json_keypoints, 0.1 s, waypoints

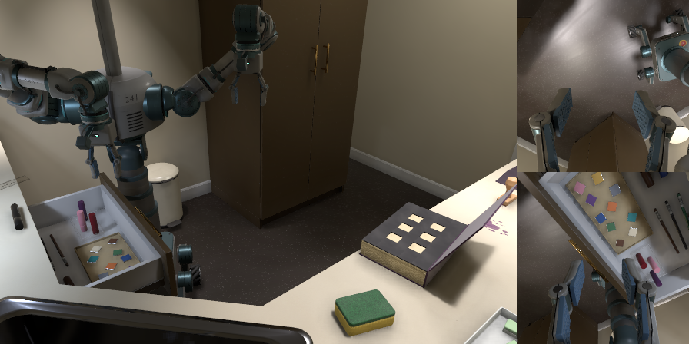R 473 35 290, -1 0 -100, -9 -100 0, 43. L 340 422 419, 0 0 -100, -35 -94 -1, 69. Base. Camera 1404 284 743, -88 14 -46, 15 99 0
{"right": {"points": [473.4, 35.5, 410.1, 475.5, 66.8, 290.0, 469.6, 3.7, 290.2]}, "left": {"points": [339.7, 421.8, 538.9, 324.8, 380.7, 418.6, 355.5, 464.0, 419.1]}, "base": [0.0, 0.0, 0.000]}

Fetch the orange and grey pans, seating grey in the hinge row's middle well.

{"right": {"points": [482.9, 25.8, 359.6, 485.1, 53.6, 239.6, 479.5, -1.8, 239.6]}, "left": {"points": [327.3, 412.1, 514.2, 307.5, 376.3, 394.0, 347.9, 448.6, 394.3]}}
